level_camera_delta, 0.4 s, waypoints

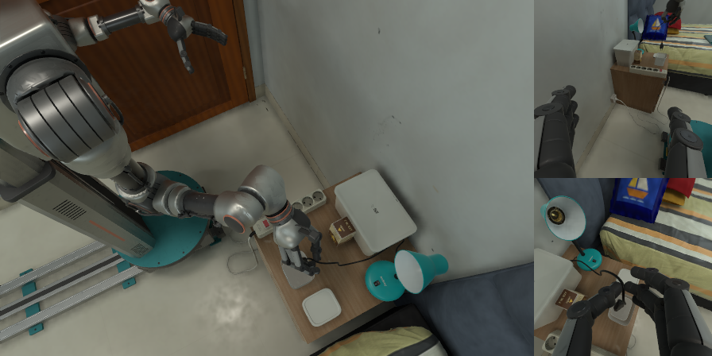R 65 806 158, 47 74 -48, -63 -10 -77, 1, tips 0 -10 145, 23 20 146, 0 9 147, -23 20 146. L -239 801 817, 69 42 -59, -68 12 -72, 126, tips 0 76 145, 23 -74 147, 0 -74 147, -23 -74 147. Base. Camera 1590, -5 91 42, 100 5 0

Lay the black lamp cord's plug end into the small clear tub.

R495506497500500500499t500502499i500500500m500497499r500500500 L500500500 B500500500
